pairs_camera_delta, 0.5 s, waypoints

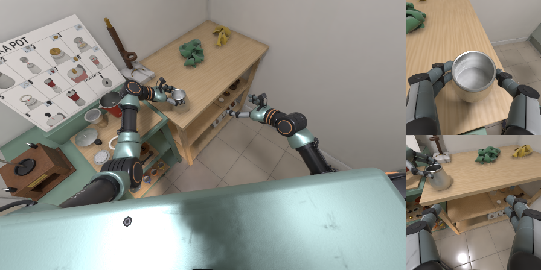R 171 -135 657, -52 -43 74, 81 -52 27, 118, tips 0 -68 145, 12 67 147, -12 67 147. L -129 -200 748, 66 -13 74, 56 73 -38, 72, tips 0 46 145, 12 -42 147, -12 -45 147. Base. Camera 1429, 0 -47 -88

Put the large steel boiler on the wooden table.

R: position x=+0 y=+0 z=+0 rotation rx=+0.0 ry=+0.1 rz=+0.0 grip=-1 thumb thumb_x=+0 thumb_y=+1 thumb_z=+1 index index_x=+0 index_y=+1 index_z=+0 middle middle_x=+0 middle_y=+1 middle_z=+0 | L: position x=+0 y=+0 z=+0 rotation rx=+0.0 ry=+0.1 rz=-0.1 grip=+11 thumb thumb_x=+0 thumb_y=+5 thumb_z=+0 index index_x=+0 index_y=-7 index_z=+0 middle middle_x=+0 middle_y=-6 middle_z=+0 | base forward=+0 left=+0 turn_left=+0.0
